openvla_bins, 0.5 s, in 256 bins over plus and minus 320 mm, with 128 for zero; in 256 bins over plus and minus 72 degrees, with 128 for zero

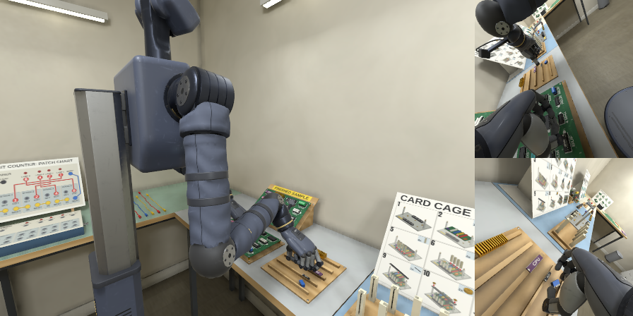R 208 351 680, 1 98 19, 77 12 -63, 20, tips 17 22 106, 17 72 108, 7 43 74, -10 40 66, -22 39 60. L -11 313 880, 0 98 19, -75 -12 65, 6, tips 17 -32 107, 18 -60 108, 7 -45 63, -10 -43 56, -22 -42 51. Base. Camera 506, 0 -98 -18

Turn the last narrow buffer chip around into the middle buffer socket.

131 130 125 128 143 131 54 128 128 128 128 128 128 128 128 128 128 128 128 128 128 128 130 136 126 128 143 131 0 128 128 128 128 128 128 128 128 128 128 128 128 128 128 128 128 128 128
